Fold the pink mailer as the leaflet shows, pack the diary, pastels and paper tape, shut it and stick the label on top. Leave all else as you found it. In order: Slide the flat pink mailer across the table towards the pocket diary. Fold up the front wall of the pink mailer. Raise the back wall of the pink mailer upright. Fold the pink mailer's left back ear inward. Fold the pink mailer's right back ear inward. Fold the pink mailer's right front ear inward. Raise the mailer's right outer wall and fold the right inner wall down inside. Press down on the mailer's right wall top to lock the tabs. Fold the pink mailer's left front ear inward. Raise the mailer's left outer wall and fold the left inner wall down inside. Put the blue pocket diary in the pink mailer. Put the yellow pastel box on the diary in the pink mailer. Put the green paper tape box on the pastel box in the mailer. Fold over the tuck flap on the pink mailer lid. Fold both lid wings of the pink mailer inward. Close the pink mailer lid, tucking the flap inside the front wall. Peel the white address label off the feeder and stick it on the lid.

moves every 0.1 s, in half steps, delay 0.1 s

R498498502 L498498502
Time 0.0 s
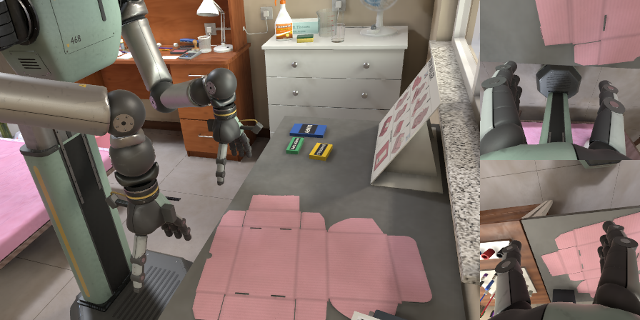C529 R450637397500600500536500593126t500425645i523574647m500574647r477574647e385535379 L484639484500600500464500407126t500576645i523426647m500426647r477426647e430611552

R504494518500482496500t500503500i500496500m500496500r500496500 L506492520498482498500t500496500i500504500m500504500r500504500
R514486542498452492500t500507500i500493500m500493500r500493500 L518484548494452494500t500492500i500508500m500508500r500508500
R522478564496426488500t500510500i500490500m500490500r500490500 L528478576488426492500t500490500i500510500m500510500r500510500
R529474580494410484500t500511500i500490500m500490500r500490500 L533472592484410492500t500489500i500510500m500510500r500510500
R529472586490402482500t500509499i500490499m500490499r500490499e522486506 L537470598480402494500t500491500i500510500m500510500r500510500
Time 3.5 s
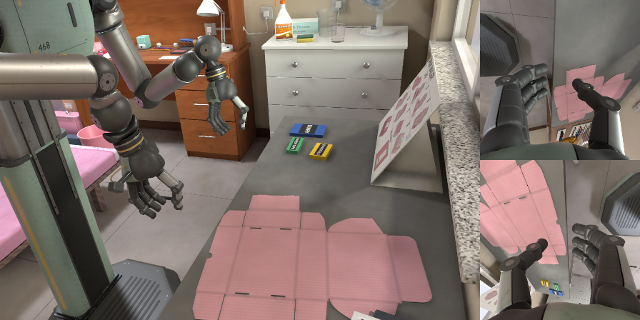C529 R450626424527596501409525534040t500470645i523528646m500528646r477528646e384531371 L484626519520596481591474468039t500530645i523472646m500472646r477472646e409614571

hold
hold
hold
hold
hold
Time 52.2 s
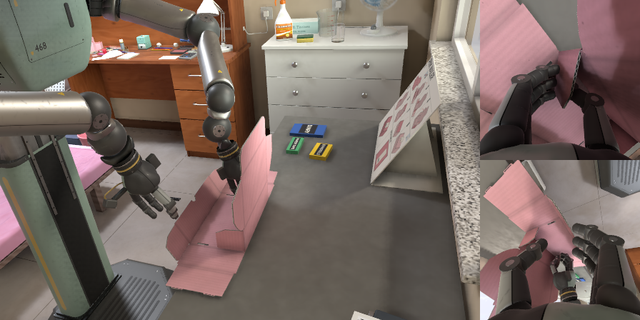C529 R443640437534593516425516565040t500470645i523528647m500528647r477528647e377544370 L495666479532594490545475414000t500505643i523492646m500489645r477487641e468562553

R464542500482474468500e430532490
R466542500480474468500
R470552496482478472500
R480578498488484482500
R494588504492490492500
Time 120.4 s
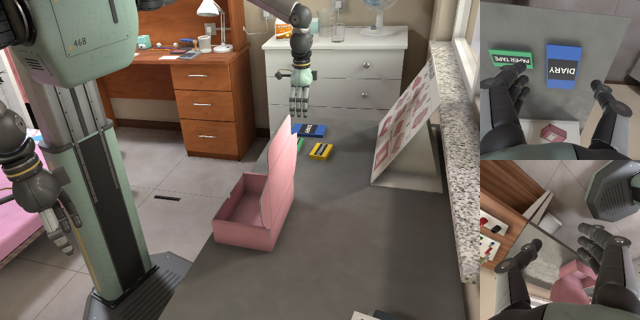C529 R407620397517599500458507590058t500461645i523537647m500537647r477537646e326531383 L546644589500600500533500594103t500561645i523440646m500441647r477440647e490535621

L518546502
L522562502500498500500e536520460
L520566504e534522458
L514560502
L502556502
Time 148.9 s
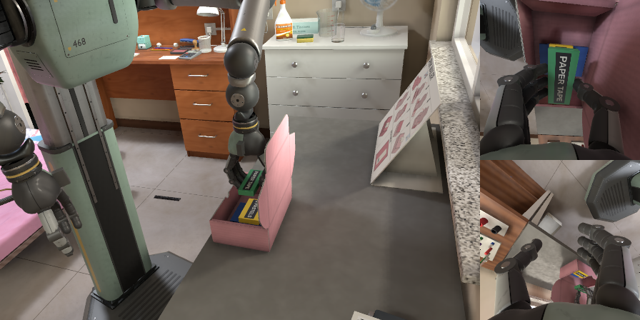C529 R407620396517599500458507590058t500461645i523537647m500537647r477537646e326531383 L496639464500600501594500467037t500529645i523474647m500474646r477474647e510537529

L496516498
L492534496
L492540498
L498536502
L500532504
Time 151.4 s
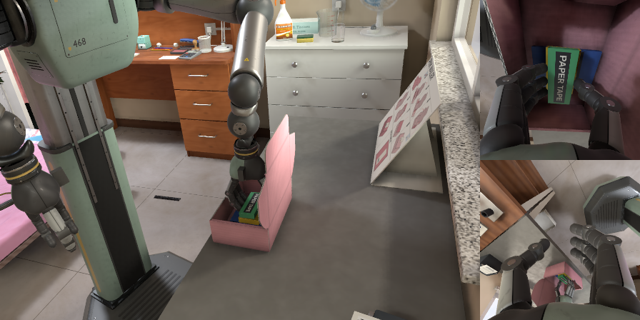C529 R407621395516599499436511576029t500476644i523523646m500523646r477523646e326531383 L495655463500600500594500467043t500532645i523471647m500471647r477472647e507548526

Rt500509498i500495499m500495499r500495499 L496432504t500506500
Rt500499500i500499500m500500501r500500501 L492432508500498500500
Rt500502500i500498500m500499500r500499500 L490436518500494500500e512460520
Rt500497502i500502501m500501501r500501501 L494448542498484500500e518466544
L502454572496472498500
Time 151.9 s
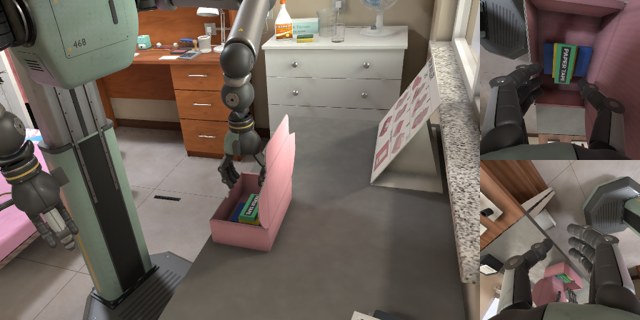C529 R407621395516599500436511576025t500479644i523520646m500521646r477521646e326532383 L493638466500600500595500470057t500539645i523464647m500464647r477464647e510538530

R500496504i500501500 L511458602494460498500e525476602
L517462624492450500500e523462628
L523466640492442500500e511468654
Re504502498 L525470652492438500500e491486676
Re504500496 L527470654490434502500e469492690
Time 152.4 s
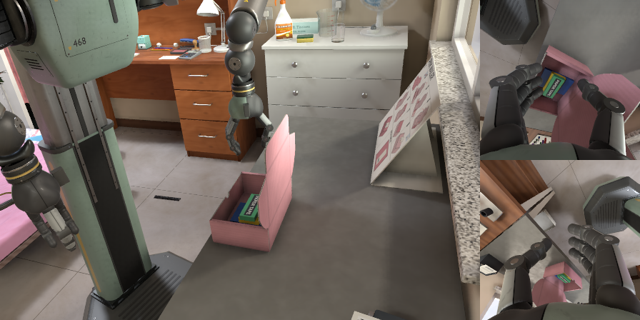C529 R407621396517599500436511576026t500477645i523521646m500522647r477522647e326531383 L498628497503600494599498514057t500539645i523463647m500463647r477464647e516530562

L525474652490436504500e445498686
L525476640490440502500e425502674
L523480624490448502500e415508651
L519486600492458504500
L514488572496470504500
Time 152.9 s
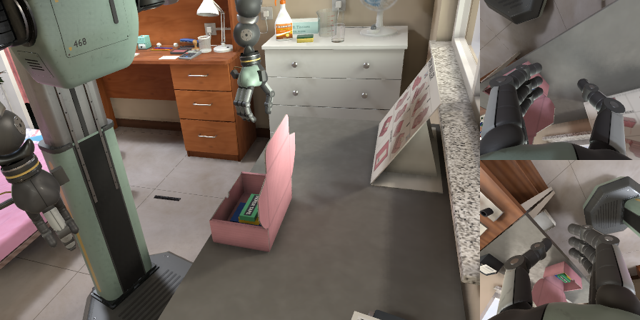C529 R407620396517599499436511576026t500477645i523521646m500522647r477522647e326531383 L505622534506599486577504564057t500539645i523463647m500463647r477464647e499530611

L508492538498484502500
L502498512
hold
hold
hold
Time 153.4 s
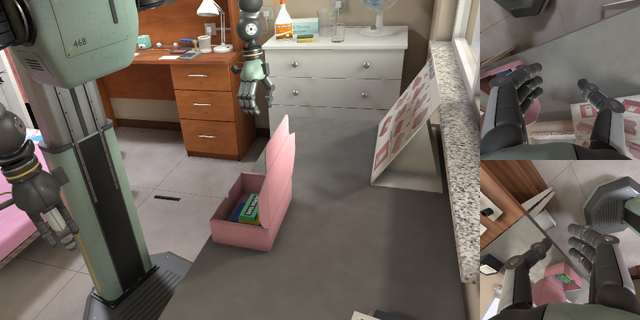C529 R407621396516599499436511576026t500477645i523521646m500522647r477522647e326531383 L506621540506599485570507571057t500539645i523463647m500463647r477464647e490531621

hold
L496498502
R500498502
R500498502
hold
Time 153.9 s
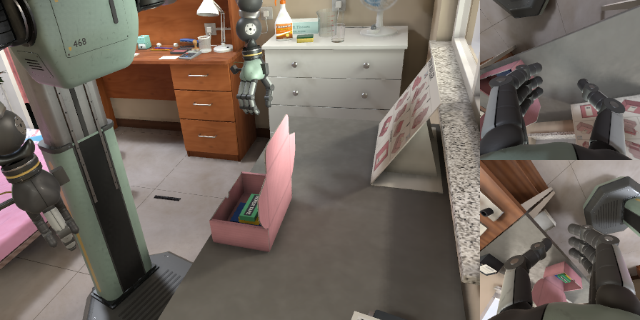C529 R407621396516599499436511576026t500477645i523521646m500522647r477522647e326531383 L506621541506599485570507571057t500539645i523463647m500463647r477464647e490531621

R498498502
hold
B498498505
B490492518
B479483535
B470475551
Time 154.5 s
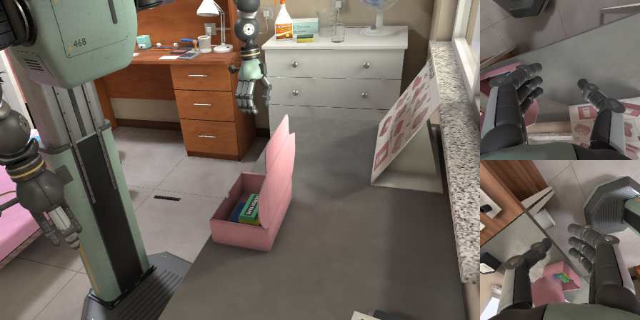C529 R410621397516599500433511573026t500477645i523521646m500522647r477522647e327531382 L503621545506599485568507573057t500539645i523463647m500463647r477464647e486531623

B466471559
B465471560
B470475553
B478481540
B488490522
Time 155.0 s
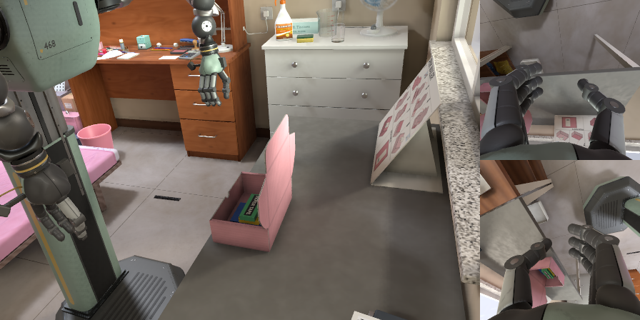C529 R410620402517599503419512558026t500477645i523521646m500522647r477522647e335531370 L471620566510599487551506586057t500539645i523463647m500463647r477464647e440531640

hold
hold
hold
hold
hold
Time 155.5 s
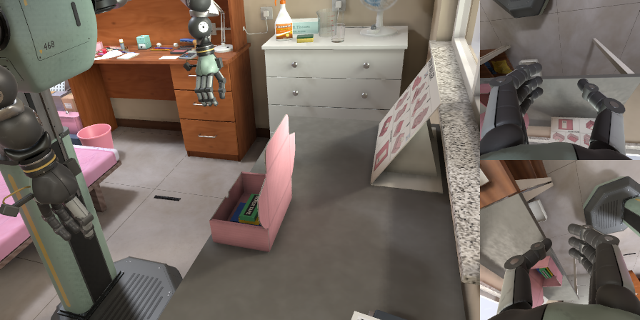C529 R413621402516599504418511556026t500477645i523521646m500522647r477522647e337531368 L470621568510599487549507587057t500539645i523463647m500463647r477464647e432531641

hold
hold
hold
hold
hold
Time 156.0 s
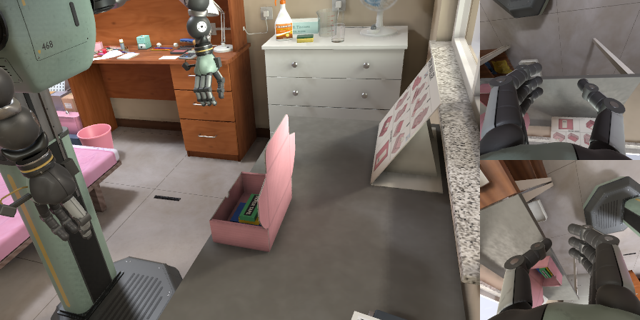C529 R412620402516599504418511556026t500477645i523521646m500522647r477522647e337531368 L469621568510599487549507587057t500539645i523463647m500463647r477464647e432531641

R534508520504496500500 L524492470486480510500t500496500i500504500m500504500r500504500
R574520538510492500500 L552488438470458522500t500493500i500507500m500507500r500507500
R608528551514488500500 L577486414462444534500t500490500i500510500m500510500r500510500
R624532559516486500500 L587486403460438542500t500488500i500511500m500511500r500511500
R632532567518486498500 L591482393458434550500t500497499i500502499m500502499r500502499
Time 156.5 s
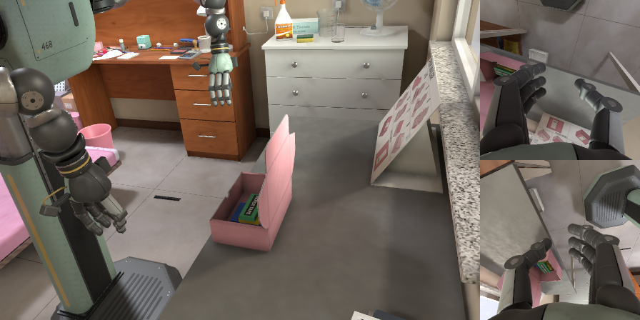C529 R429625411515598513414507551026t500477645i523521646m500522647r477522647e354532367 L481618553498595467515532593044t500532645i523471647m500471647r477471647e439530636

R632532569520486496500e632518531 L591480389458432558500t500493498i500504499m500504499r500504499e570512434
R630534569518486496500e628520543 L593478385460434566500t500497500i500503500m500502500r500502500e577522420
R626534565516486494500e622530553 L595480385464440570500t500499500i500501500m500500501r500500501
R618536561516488494500e604534557 L593482385468446576500t500496499i500502500m500502500r500502500
R604538551516490496500e594534561 L589484391472454576500t500498500i500502500m500502500r500502500
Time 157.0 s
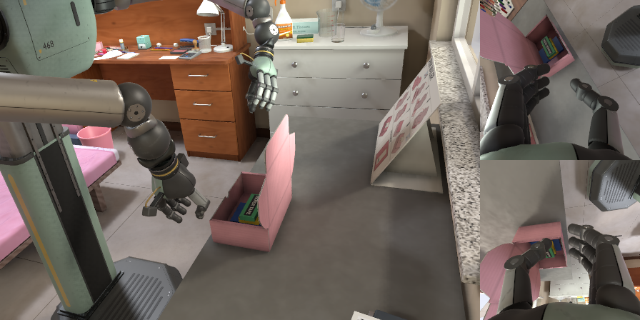C529 R466635430514594531408501539026t500477645i523521646m500522647r477522647e390538377 L507612521478569431438545564033t500526645i523476647m500475647r477475647e459535616

R580536537512492496500 L577486402476462570500t500498500
R556534528508494496500 L567486412480468566500t500494499i500504499m500503499r500504499e543548360
R526534514504496496500 L552490434486478552500t500501500i500501500m500500501r500501500e529534368
R506534504 L538490450490486538500t500497500i500502500m500502500r500502500e517526380
R498530498 L518492474494492520500t500502501i500499501m500500501r500499501e506518424
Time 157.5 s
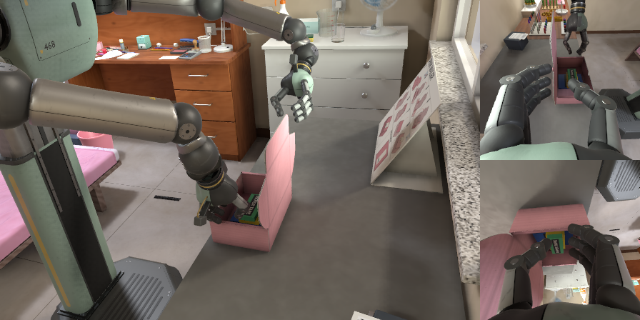C529 R483645438514591540406500533026t500477645i523521646m500522647r477522647e407546390 L526609497468538413407505537027t500523644i523479646m500477647r477478646e473547582

R496526500 L502494492
R496514502 Li500499500r500499500
Rt500499500
hold
hold
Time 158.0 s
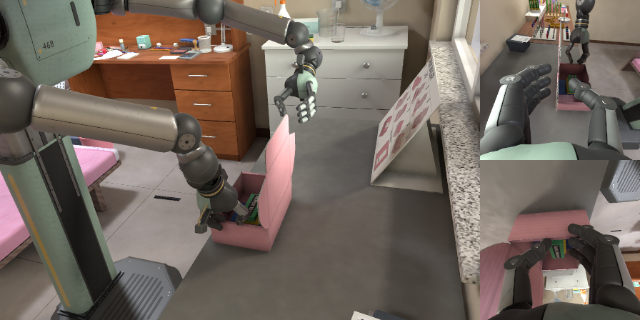C529 R483649438515591540406501534026t500477645i523521646m500521646r477522647e407548391 L527608495468534412406501535028t500524645i523478647m500477647r477477647e473549574

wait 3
L496498500
Rt500499501
hold
Rm500500501
hold
L490498486t500497500i500503500m500505499r500503500
L480498458t500495500i500505500m500506499r500505500
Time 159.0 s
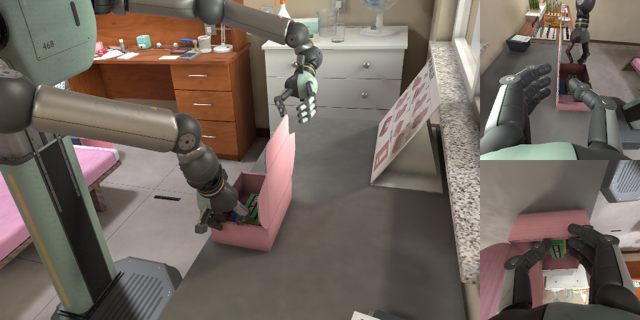C529 R483649438515591540406501534026t500478645i523521646m500521646r477522647e407548391 L527608495468534412406501535028t500524645i523478647m500477647r477477647e473549574

L472498436m500506500
L468498428500500502500t500495500i500505500m500505500r500505500
L474498442t500495500i500505500m500505500r500505500
Rt500498500 L484496468t500495500i500505500m500505500r500505500
L490498486t500495500i500505500m500505500r500505500
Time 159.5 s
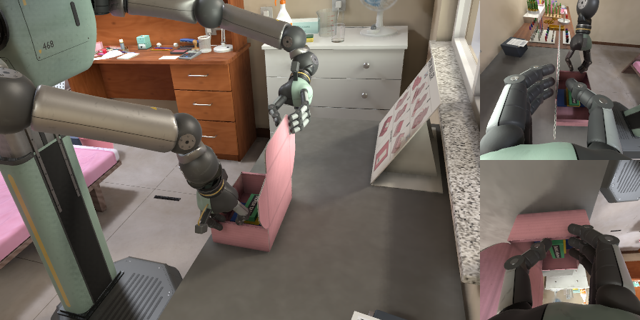C529 R483649438515591540406501534026t500478645i523521646m500521647r477522647e408548391 L521608480467534412406500535015t500518645i523484647m500485647r477483647e473552571

Lt500495500i500505500m500505500r500505500
Rt500498501 Lt500495500i500505500m500505500r500505500
Lt500495500i500505500m500505500r500505500
Lt500495500i500505500m500506500r500505500
Lt500495500i500505500r500505500
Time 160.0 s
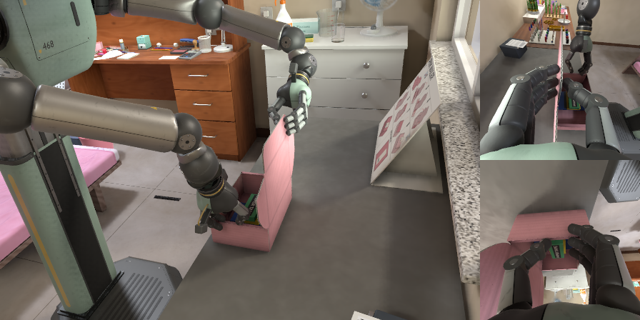C529 R483649438515591540406500533026t500477645i523521646m500521646r477522647e408548391 L520608478467534412406500535002t500511645i523491647m500491647r477490647e473552571

Rm500501501 Lt500495498i500502499m500503499r500503499
Lt500485492i500507496m500508495r500507496
L494498502496504488500t500477486i500511494m500513493r500512494
L488498504488512466500t500475484i500513493m500514492r500513493
L482500508478520446500i500514494m500515493r500513494
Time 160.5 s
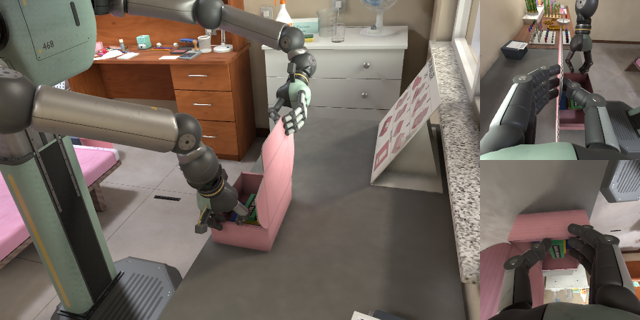C529 R483649438515590540406501534026t500477645i523521646m500521647r477522647e408548391 L520608478468534412407507537000t500508644i523493646m500493646r477493646e473553572

L478502510472526430500i500515493
L476504512467526420500i500517492r500510495
L474508512465524412500t500475485r500507496
L472512512465520412500
Rt500499501m500499499 L472516510467518414500i500520491r500505498
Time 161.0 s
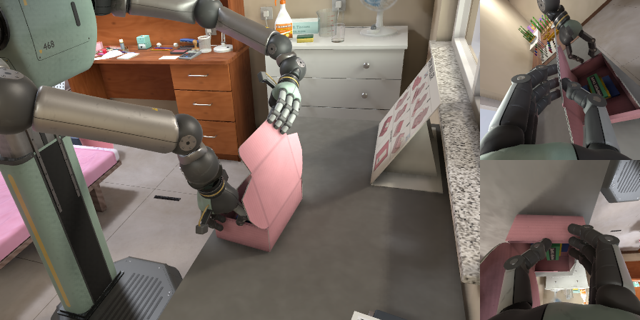C529 R483650438515591540406501534027t500477645i523521646m500522647r477522647e408549391 L514610481472531409447574542000t500509644i523490647m500494646r477498644e470555586

R496502500 L476520508469516416500e490506528
L482524506471516414500e492504518
L486524504477516416500
Rt500499500 L490528502479516414500i500521490r500503499
L494528502483516414500
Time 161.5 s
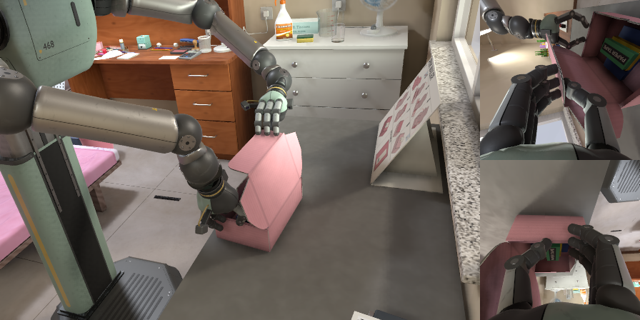C529 R483650438515591540406501534026t500477645i523521646m500521646r477522647e408549391 L510616482480525405522595521000t500509645i523489647m500494646r477498644e466557595

L498526500485514414500
L502520498488514422500
L506518498490514432500
L506512498494510452500i500522489m500514494r500502500
L502504498
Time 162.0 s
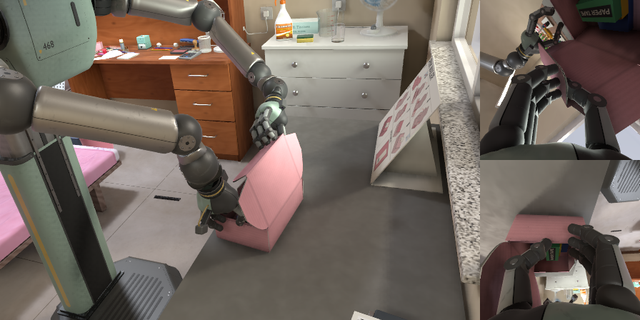C529 R483650438515591540406501534026t500477645i523521646m500521646r477522647e408549391 L511623482486524404579561504000t500510645i523489648m500493646r477498644e466558593

hold
hold
L498500500504502496500
hold
Rt500496500i500502500m500502500r500502500 L498498500504498502500t500486493i500512495m500507497r500501500
L496496502504494512500t500501500i500501500m500501500r500501500
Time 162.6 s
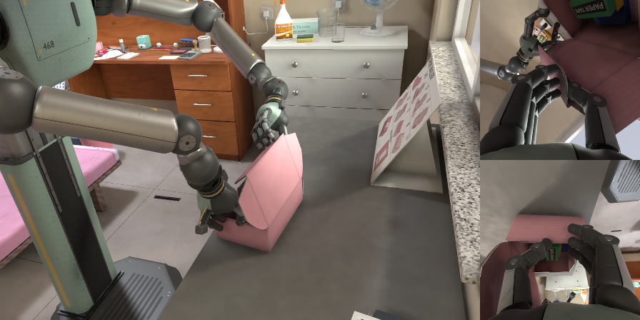C529 R483650438515591540406501534026t500477645i523521646m500521646r477522647e408549391 L511623482486524404582557502000t500510645i523489648m500493646r477497645e467559592

Rm500502500 L494494502506492520500i500499500m500499500r500499500
Rt500496501 L494492500506490526500i500499500
Rt500496501 L492490496504490530500t500499499i500499500m500498500r500498500
L492490498504490532500t500500499i500499500m500498500r500498500
L496490502504488534500t500503499i500495499m500494500r500494500e498498506
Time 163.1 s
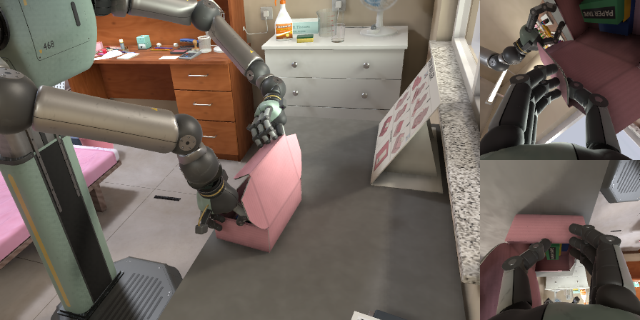C529 R483650438515591540406501534030t500476644i523523646m500523646r477523647e408549391 L511622483488525404568572510003t500513646i523487648m500492647r477496645e465558595

L502492512504488534500t500508499i500493499m500490500r500489501
R496494496t500496502 L510492534504490536500t500511499i500489498m500488500r500486501
R496480492 L522492566504490538500t500510500i500489498m500489500r500486502
R494460484500502500500t500499501 L526492576504492528500i500494499
R492442476502504500500t500502499 L522492564i500499501m500497500r500494501
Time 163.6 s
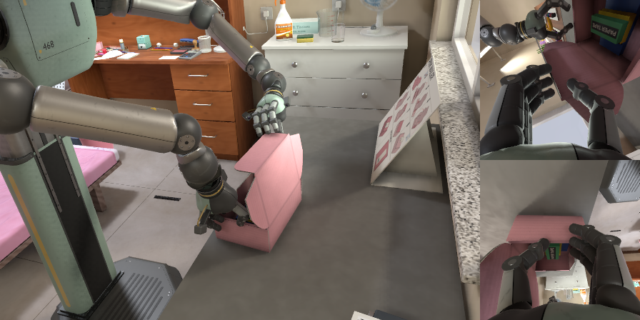C529 R483648437515591540406500534033t500472646i523523646m500523647r477523647e407548390 L513620490490525404539590520025t500522645i523477646m500479647r477483646e463557601

R492430458506508496500t500503499 L516492538508506484500t500501500i500502501m500499500
R498424440512514492500 L516492520518514454500i500503500
R506424430518520488500 L518490510526524430500i500502500
R512432436520520488500 L518492506531534416500
R522444452518518488500 L518492504535544414500e532406460
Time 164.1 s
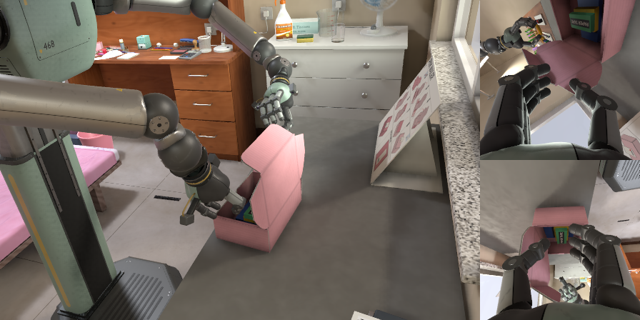C529 R483630425524586545410502544031t500474645i523523646m500523647r477524647e395541380 L519618501490539409562574526030t500525645i523476646m500477647r477477647e465547604

R534456470516516490500 L520494506537552414500e530410450
R542466482514514492500 L522494506536554422500e524434454
R544474486512510492500 L516496504532550438500e516464462
R532482490508508494500 L508496502524536458500e510482472
L502496500512518480500
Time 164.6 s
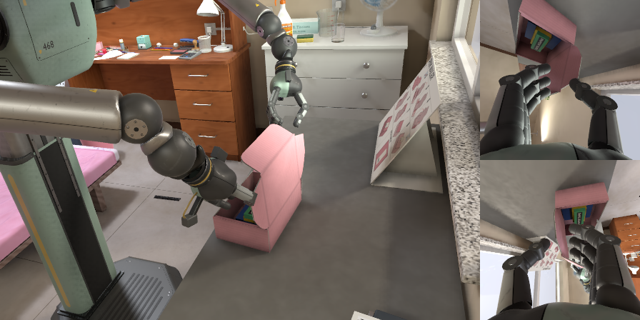C529 R493618416538576552417503556031t500474645i523523646m500523646r477523647e391541378 L525618502495571430600506499030t500525645i523477647m500477647r477477647e471528594

R500496500
hold
hold
R496504506498504498500 L518498496498510496500
R494508510498510496500 L536500490496520492500
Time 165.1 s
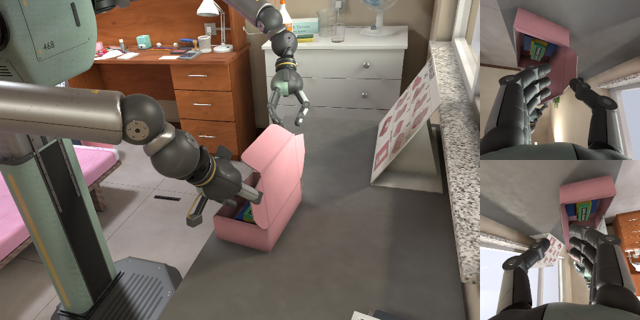C529 R495617415540575553418503558031t500474645i523523646m500523646r477523647e391541378 L525618502496575434600497491030t500525645i523477647m500477647r477477647e471527593

R492510510498514494500 L538500488496518492500
R492510510498514494500 L528504490498514494500
R492508510498514494500 L512512486498506496500
R494504510498510494500 L498518482498498498500
R494502506 L492514488
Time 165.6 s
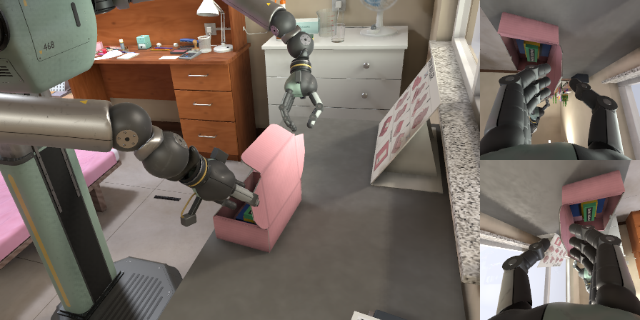C529 R494620418549574546426508567031t500474645i523523646m500523646r477523647e385544375 L533619499491574433597491478030t500525645i523477647m500477647r477477647e474530582

R496498504500502500500
R498498502 L498500502
hold
R500502504t500502500i500499500m500499500r500498500 L498500500t500498500i500502500m500502500r500502500
R508512512t500505500i500495500m500495500r500495500 L496510490t500495500i500505500m500505500r500505500
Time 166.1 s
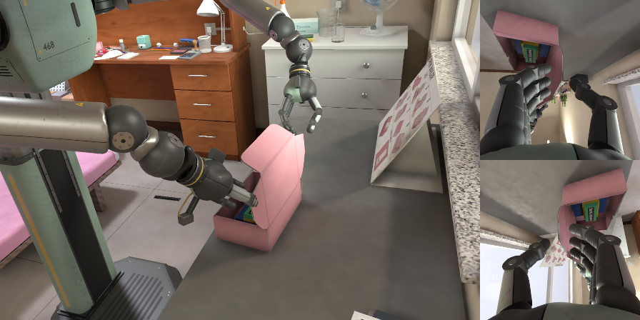C529 R493620418551574544428509569031t500475645i523523646m500523646r477524647e384545375 L533622497492573433597491479030t500525645i523477647m500477647r477477647e474532582

R516524520500498498500t500505500 L494524480i500505500r500505500
R520532526t500505500i500495500m500495500r500495500 L496532474500502500500t500495500i500505500m500505500r500505500
R520532526500498500500t500505500i500495500m500495500r500495500 L496530472t500495500i500505500m500505500r500505500
R514522518t500505500i500495500m500495500r500495500 L496520480t500495500i500505500m500505500r500505500
R506510510t500505500i500495500m500495500r500495500 L496510492t500495500i500505500m500505500r500505500
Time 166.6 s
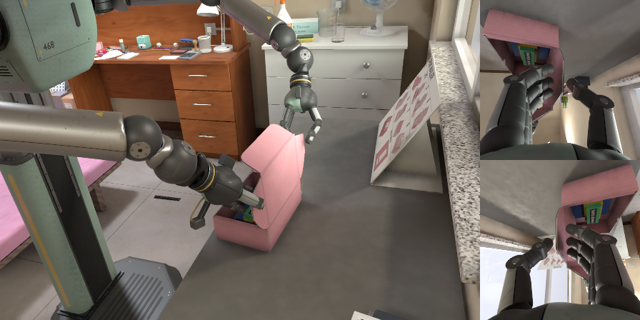C529 R498627423551573545427509568019t500480645i523517646m500517647r477518647e390549379 L532628492492574433597491478019t500519645i523483647m500483647r477483647e475537576

R500502504t500505500i500495500m500495500r500495500 L496500498t500495500i500505500m500505500r500505500
Rt500505500i500495500m500495500r500495500 Lt500495500i500505500m500505500r500505500
Rt500505500i500495500m500495500r500495500 Lt500495500i500505500m500505500r500506500
Rt500505500i500495500m500495500r500495500 Lt500495500i500505500m500505500r500506500
Rt500501500i500495500m500495500r500499500 Lt500501500i500505500m500505500r500501500
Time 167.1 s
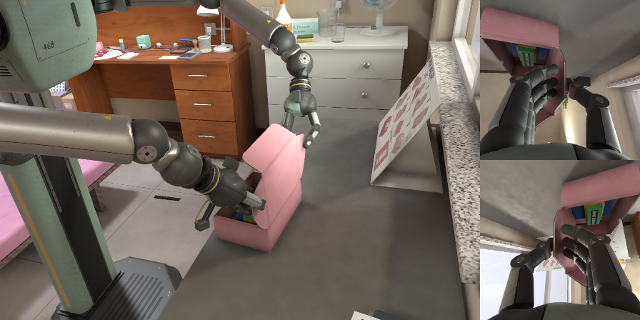C529 R499629424551573545427509567006t500487645i523510647m500510647r477511647e391550380 L532629490492573433597491478005t500513645i523490647m500490647r477489647e475538575

Ri500495500m500495500 Lt500499500i500501500m500501500r500503499
Rt500510495i500496498m500496498r500494497 Lt500489495i500504497m500504497r500507496
Rt500520490i500493496m500492496r500488495 Lt500479489i500509495m500509495r500512494
R496498504500504500500t500527484i500490494m500488493r500485493e502498502 L496500502500496500500t500474485i500512494m500513494r500515493
R494498504500512498500t500525486e492496496 L494498504500488500500m500513494r500515493
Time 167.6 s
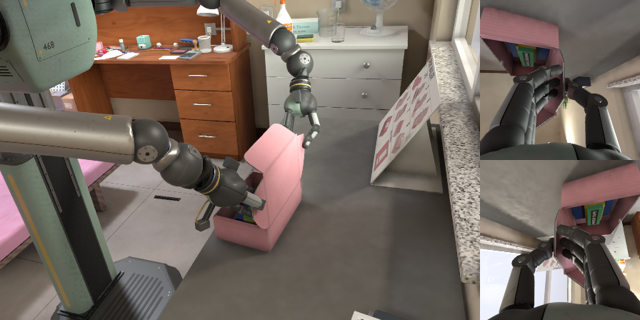C529 R499629424551573545427509567000t500490644i523504645m500506646r477509646e391550380 L532630490492573433597491478000t500510644i523495645m500493646r477491647e475538574

R488498508502528498500i500489495m500487493r500486494 L486500508498472502500
R482500514502546498500 L480500510496454502500
R480500518504560494500 L474502508494440500500
R480502520504570492500i500490495 L470502508492430500500e478520572
R480502524504564492500 L468504506490434500500e482520550
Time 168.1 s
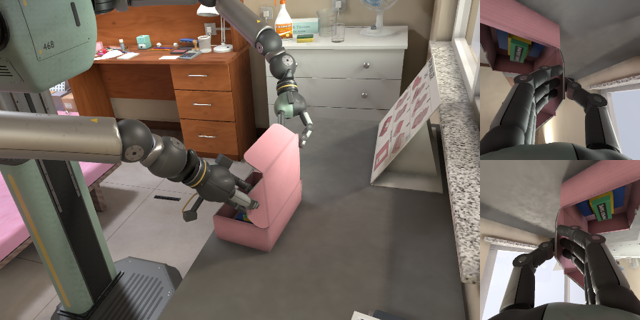C529 R496629427564571529451509587000t500491644i523504645m500506646r477509647e384553377 L529630491513572432599492509000t500509644i523496645m500494646r477491646e472539589

R482504524504554494500 L468504502492444498500
R488502524504548496500r500484493 L472502496494452500500
R492502526504546498500 L474502492496454504500
R498500528506546500500 L474500486496456506500
R502500530506546500500 L476500480496454504500
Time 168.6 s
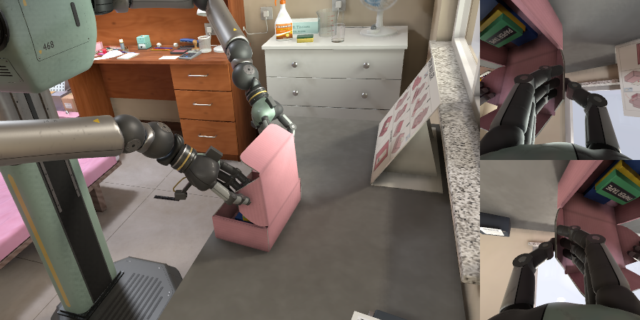C529 R493630433573568496500506600000t500491644i523503645m500506646r477509647e386561381 L522630490545568442582495557000t500509644i523496645m500494646r477491647e469543596

R504500532504548496500 L476500478494452502500
R502502534502548492500e546554564 L474502478492452498500e510528450
R500504530500540488500e542534552 L474504482490460492500
R496508528496528482500i500488494r500488494 L476508486488472486500
R488510522492514478500 L476512494488486480500i500512494r500512494e504512474
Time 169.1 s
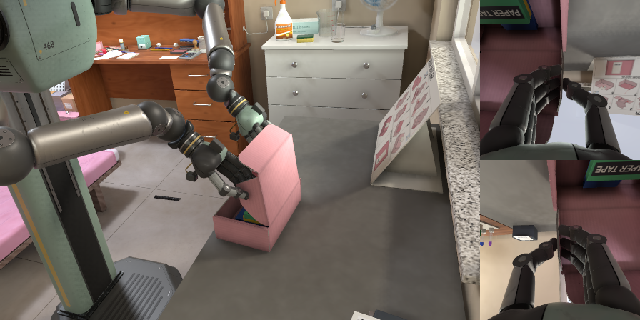C529 R493631439569565468542500591000t500491644i523506645m500506646r477506646e396573394 L516631487565565462551500586000t500509644i523495645m500494646r477493646e471550587

R482514516490502478500 L478514502488498478500e508492474
R482516510488498478500t500523487i500486493r500490495 L480516506488502476500e510488462
R482518508486498476500 L480518508488504474500
R482520506484496476500 L482522510488504472500
R484522504482496474500 L484522508488504472500e496544428
